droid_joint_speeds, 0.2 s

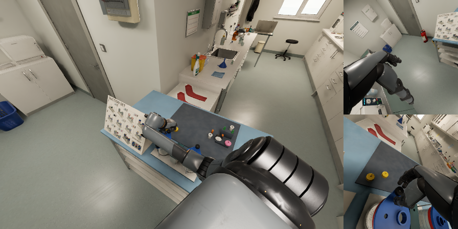R joints 12 13 -14 84 -21 -100 99, 525 -346 167, 0 -1 -100, 4 -100 1, 37, tips 16 20 123, 26 73 124, 6 73 124, -13 40 66. L joints -24 71 65 127 90 -97 16, 371 481 601, 0 0 -100, -100 0 0, 96, tips 17 13 122, 29 -106 123, 6 -107 125, -18 -107 121. Torso joints 928. Base. Head -38 45. Camera 114 -50 825, 56 -44 -71, -62 -79 0

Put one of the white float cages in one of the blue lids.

[0.00, 0.00, 0.00, 0.00, 0.00, 0.00, 0.00, 0.54, 0.000, 0.000, 0.000, 0.000, 0.000, 0.000, 0.000, 0.000, 0.000, 0.000, 0.000, 0.000, 0.00, 0.00, 0.00, 0.00, 0.00, 0.00, 0.00, 0.00, 0.000, 0.000, 0.000, 0.000, 0.000, 0.000, 0.000, 0.000, 0.000, 0.000, 0.000, 0.000, 0.000, 0.000, 0.000, 0.00, 0.00, 0.00]
